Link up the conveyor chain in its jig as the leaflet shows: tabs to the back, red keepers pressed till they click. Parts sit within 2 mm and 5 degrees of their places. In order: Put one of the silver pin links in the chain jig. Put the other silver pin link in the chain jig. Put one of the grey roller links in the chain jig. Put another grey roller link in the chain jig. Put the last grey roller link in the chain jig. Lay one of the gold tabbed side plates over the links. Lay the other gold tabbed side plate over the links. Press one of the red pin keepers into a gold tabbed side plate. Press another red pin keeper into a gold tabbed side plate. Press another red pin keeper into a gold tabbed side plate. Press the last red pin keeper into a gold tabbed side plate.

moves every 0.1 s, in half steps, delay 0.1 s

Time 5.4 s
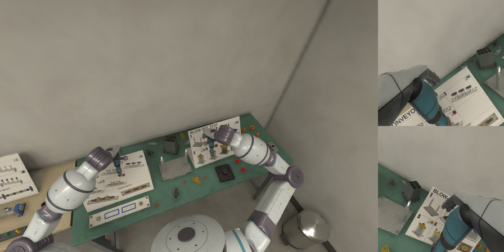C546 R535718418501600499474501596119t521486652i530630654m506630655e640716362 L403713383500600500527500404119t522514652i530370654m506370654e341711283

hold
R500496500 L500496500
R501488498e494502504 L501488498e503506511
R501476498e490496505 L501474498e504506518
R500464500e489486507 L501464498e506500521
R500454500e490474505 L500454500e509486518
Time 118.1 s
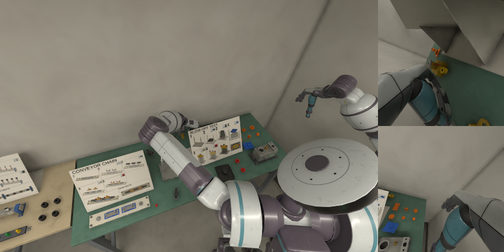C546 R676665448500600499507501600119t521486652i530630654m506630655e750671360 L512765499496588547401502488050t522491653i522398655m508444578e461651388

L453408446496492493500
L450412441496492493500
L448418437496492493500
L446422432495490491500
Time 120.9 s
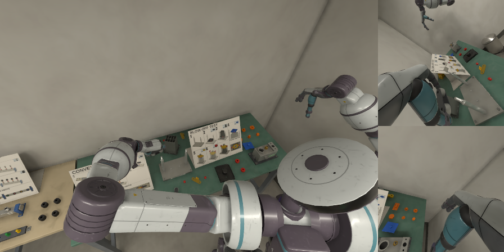C546 R676665449500600499507501600119t521486652i530630654m506630655e750671361 L451719402501593538410517460050t522491654i522398655m508444578e444610285

L452534399501500506500
L454542402499502507500
L454546406500502509500
L456552410500502509500
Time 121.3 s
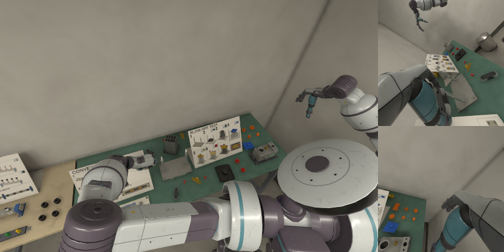C546 R676665448500600499507501600119t521486652i530630654m506630655e750671360 L441727382497592540409514460050t522491654i522398655m508444578e447610273

L456556410501502511500
L454562411501504511500
L456566414501504511500e496528461
L456572422501504511500
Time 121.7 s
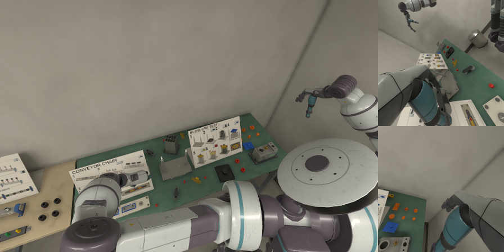C546 R676665448500600499507501600119t521486652i530630654m506630655e750671361 L433738367492591542408509462050t522491654i522398655m508444578e447613266

L455576429502502512500
L456582435501504513500
L459584443500504512500t502478498i502520498
L467578459500502509500
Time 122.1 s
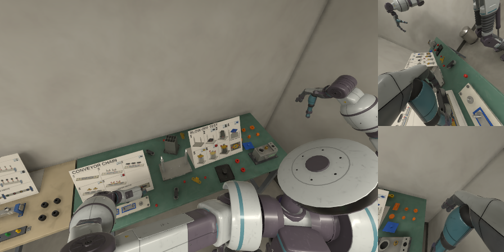C546 R676665448500600499507501600119t521486652i530630654m506630655e750671360 L424754352486589544406503465050t522491654i522398655m508444578e445621260

L476566474
L487546489498500504500
L495528498t500480499i501519498
L498512501t500481499
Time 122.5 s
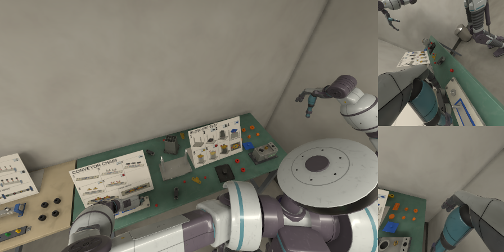C546 R676665448500600499507501600119t521486652i530630654m506630655e750671360 L419766348484588544406500466050t523491653i522398655m508444578e441630260

Li501518498
L502498499t500482499
Li502517499
hold
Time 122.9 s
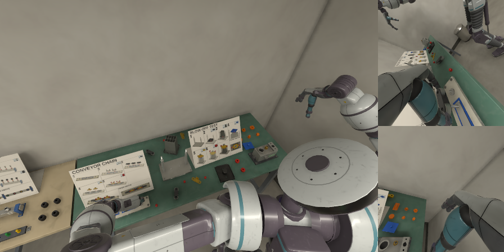C546 R676665448500600499507501600119t521486652i530630654m506630655e750671360 L419767348484588544406499466050t523491653i521397655m508444578e440630262

Lt499482499
hold
hold
L508500498503502501500t500481499i502519498
L513502495505502502500
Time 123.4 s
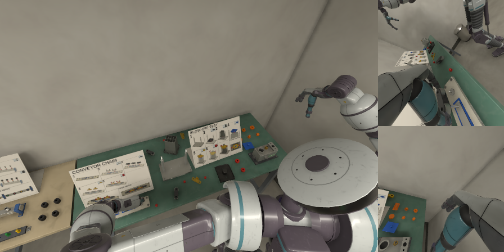C546 R676665448500600499507501600119t521486652i530630654m506630655e750671360 L419767348484588544406499466050t522491653i521397655m508444578e440631261

L511502496
hold
L503498501500502500500
Lt500482499i502517499
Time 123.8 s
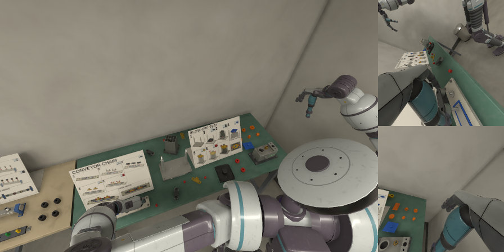C546 R676665448500600499507501600119t521486652i530630654m506630655e750671360 L421768347483587546406500466050t522491653i521398654m508444578e441631260

L500498500
hold
hold
Lt500481499i502519498
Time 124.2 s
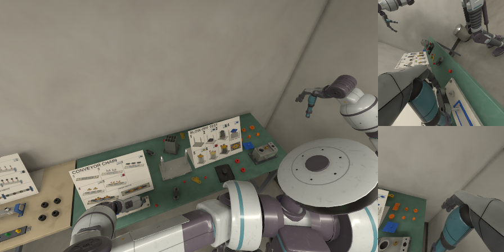C546 R676665448500600499507501600119t521486652i530630654m506630655e750671360 L421768347484587546406500467050t522491653i522397655m508444578e441631260

hold
hold
L500498500500498500500
L502498499500496500500
L501498497500494500500
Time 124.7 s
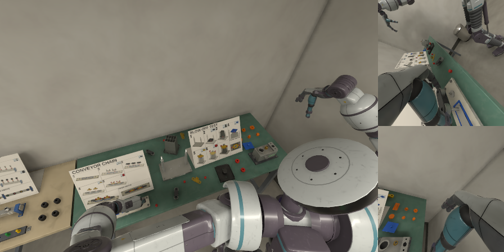C546 R676665448500600499507501600119t521486652i530630654m506630655e750671360 L421768347483587546406500466050t522491653i522398655m508444578e441631259

L501500497t500482499i501518498
L500504500
L500506500
L500508500
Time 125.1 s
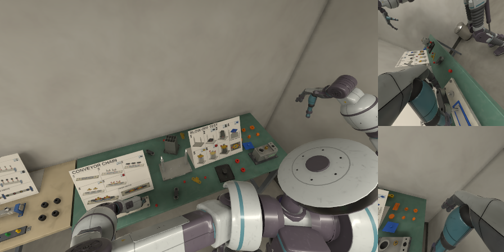C546 R676665448500600499507501600119t521486652i530630654m506630655e750671360 L421769347482587545407500464050t522491653i521398654m508444578e441631259

L500510500i502517499
L500512500e495516496
L500512500e497516495
L502510499e497512499
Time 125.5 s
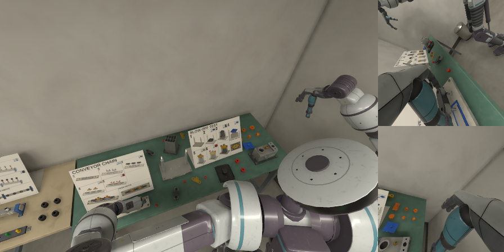C546 R676665448500600499507501600119t521486652i530630654m506630655e750671360 L421771347483587545407500464050t522491653i521397655m508444578e440633259

L502510499e496508505
L500510500
L500512500
L500512500
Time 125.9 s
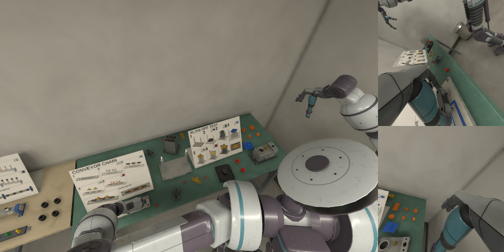C546 R676665448500600499507501600119t521486652i530630654m506630655e750671360 L421774347482587545407500464050t522491653i522397655m508444578e439636259

L500510500
L500510500
L500510500
L500510500
